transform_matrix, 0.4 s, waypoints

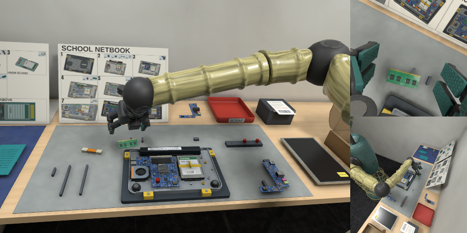R 805 61 84, 61 3 -79, 0 -100 -4, 92. Camera 135 186 540, 78 -35 -52, -36 -93 8
matrix: 0.790 -0.002 0.613 0.805 -0.027 -0.999 0.031 0.061 0.613 -0.041 -0.789 0.084; gripper: 0.092

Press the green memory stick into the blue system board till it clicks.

matrix: 0.947 -0.008 0.322 0.796 -0.034 -0.997 0.075 0.061 0.321 -0.082 -0.944 0.082
